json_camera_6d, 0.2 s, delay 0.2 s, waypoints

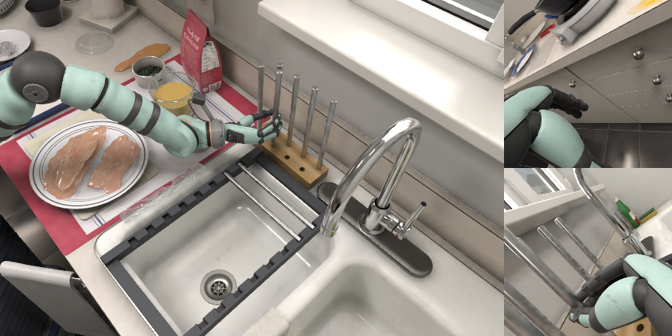R 47 -114 899, 73 -54 43, 69 58 -44, 7, tips 13 30 105, 17 49 105, 3 49 105. L -1191 -238 1101, -1 61 79, -6 79 -61, 81, tips 13 10 103, 18 -89 104, 3 -89 105. Base. Camera 775, 1 -61 -79
{"right": {"position": [0.047, -0.114, 0.899], "rotation": [0.006, -0.615, -0.789, 0.687, 0.576, -0.444], "gripper": 0.007, "thumb": [0.013, 0.030, 0.105], "index": [0.017, 0.049, 0.105], "middle": [0.003, 0.049, 0.105]}, "left": {"position": [-1.191, -0.238, 1.101], "rotation": [0.998, 0.054, -0.028, -0.060, 0.788, -0.613], "gripper": 0.081, "thumb": [0.013, 0.010, 0.103], "index": [0.018, -0.089, 0.104], "middle": [0.003, -0.089, 0.105]}, "base": [0.000, 0.000, 0.000]}

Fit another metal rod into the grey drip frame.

{"right": {"position": [0.047, -0.133, 0.875], "rotation": [0.005, -0.614, -0.790, 0.687, 0.576, -0.444], "gripper": 0.000, "thumb": [0.015, 0.048, 0.098], "index": [0.017, 0.039, 0.101], "middle": [0.004, 0.042, 0.103]}, "left": {"position": [-1.191, -0.238, 1.101], "rotation": [0.998, 0.054, -0.029, -0.060, 0.788, -0.613], "gripper": 0.081, "thumb": [0.013, 0.010, 0.103], "index": [0.018, -0.089, 0.104], "middle": [0.003, -0.089, 0.105]}, "base": [0.000, 0.000, 0.000]}
